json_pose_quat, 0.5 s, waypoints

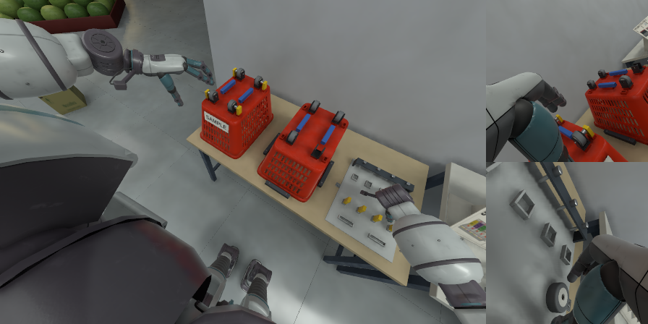R 583 -522 32, -23 -52 -82, 91 -40 0, 41, tips 21 16 153, 21 100 155, 9 54 93. L 481 430 417, 31 -29 -91, -68 60 -42, 119, tips 21 14 152, 30 -130 154, 6 -130 154. Base. Camera 107 31 809, 43 23 -87, 47 -88 0
{"right": {"position": [0.583, -0.522, 0.032], "rotation": [0.161, 0.800, 0.521, -0.250], "gripper": 0.041, "thumb": [0.021, 0.016, 0.153], "index": [0.021, 0.100, 0.155], "middle": [0.009, 0.054, 0.093]}, "left": {"position": [0.481, 0.430, 0.417], "rotation": [0.083, -0.400, 0.891, -0.201], "gripper": 0.119, "thumb": [0.021, 0.014, 0.152], "index": [0.030, -0.130, 0.154], "middle": [0.006, -0.130, 0.154]}, "base": [0.000, 0.000, 0.000]}

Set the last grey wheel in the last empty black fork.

{"right": {"position": [0.583, -0.522, 0.022], "rotation": [0.163, 0.798, 0.525, -0.248], "thumb": [0.021, 0.015, 0.153], "middle": [0.009, 0.054, 0.092]}}
